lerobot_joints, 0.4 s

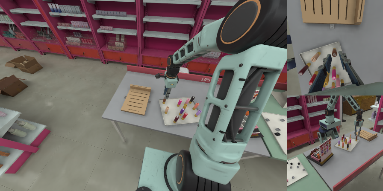R joints 4 29 18 108 -13 45 -84, 489 89 110, 1 0 -100, 96 27 1, 31. Torso joints 361. Base. Camera -5 151 672, 62 14 -77, 22 -98 0
{"j1.pos": 3.5, "j2.pos": 28.9, "j3.pos": 18.2, "j4.pos": 108.2, "j5.pos": -12.8, "j6.pos": 44.5, "j7.pos": -84.0, "grip.pos": 22, "t1.pos": 360.5, "forward.pos": 0.0, "left.pos": 0.0, "turn_left.pos": 0.0}

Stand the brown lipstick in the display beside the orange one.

{"j1.pos": 3.1, "j2.pos": 31.3, "j3.pos": 17.3, "j4.pos": 109.4, "j5.pos": -14.0, "j6.pos": 40.9, "j7.pos": -83.2, "grip.pos": 22, "t1.pos": 360.5, "forward.pos": 0.0, "left.pos": 0.0, "turn_left.pos": 0.0}
